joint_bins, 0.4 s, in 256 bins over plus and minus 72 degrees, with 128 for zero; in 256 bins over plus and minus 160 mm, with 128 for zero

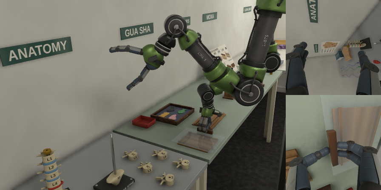R joints -21 -13 85 -17 -86 -48, 326 -125 22, 9 29 -95, 29 91 30, 14, tips 0 -16 130, 12 15 131, -12 15 131. L joints 17 5 135 0 -108 0, 570 372 504, 91 28 -32, -30 -10 -95, 126, tips 0 75 145, 12 -74 147, -12 -74 147. Torso joints 832. Base. Camera 196 1210 722, 32 -89 -33, -95 -32 -6

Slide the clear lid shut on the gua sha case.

128 127 130 128 127 128 0 128 141 118 128 118 121 128 118 121 128 128 128 128 128 128 255 128 128 128 128 128 128 128 128 128 128 128 128 128
